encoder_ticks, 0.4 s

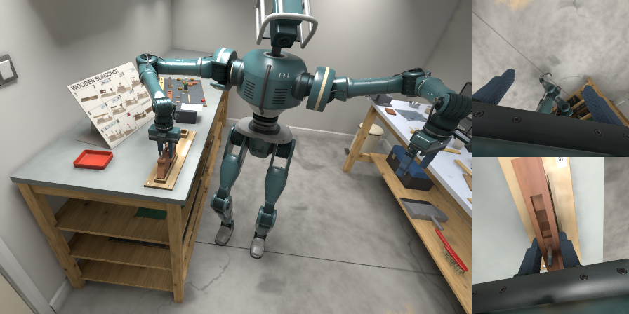R joints 88 67 -99 114 -95 80 -147, 406 -304 81, 1 0 -100, -24 97 0, 28. L joints 8 108 -3 93 -72 95 -133, 353 535 268, -1 0 -100, 71 -71 -1, 110. Torso joints 422. Base. Camera 1116 165 690, -79 -20 -58, -32 94 10
3054,2812,920,3342,967,2960,380,28,2144,3281,2012,3103,1231,3130,529,110,422,0,0,2048

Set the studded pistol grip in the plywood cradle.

3041,2808,915,3335,956,2946,380,16,2145,3281,2011,3103,1231,3130,529,110,422,0,0,2048
